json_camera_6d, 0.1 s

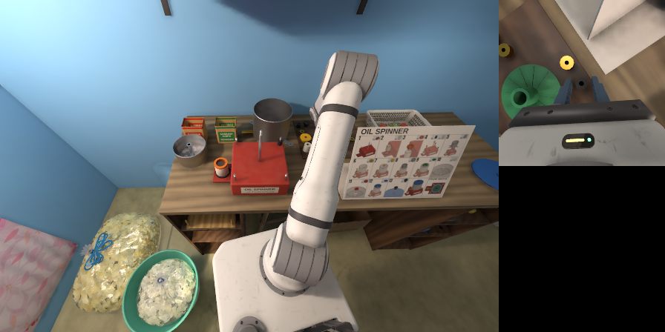R 392 -70 879, 43 70 57, -47 71 -53, 38. Base. Camera 689, 0 -60 -80
{"arm": {"position": [0.392, -0.070, 0.879], "rotation": [0.771, 0.040, -0.636, -0.471, 0.708, -0.526], "gripper": 0.038}, "base": [0.000, 0.000, 0.000]}

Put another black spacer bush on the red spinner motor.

{"arm": {"position": [0.392, -0.070, 0.879], "rotation": [0.771, 0.040, -0.636, -0.471, 0.709, -0.526], "gripper": 0.016}, "base": [0.000, 0.000, 0.000]}
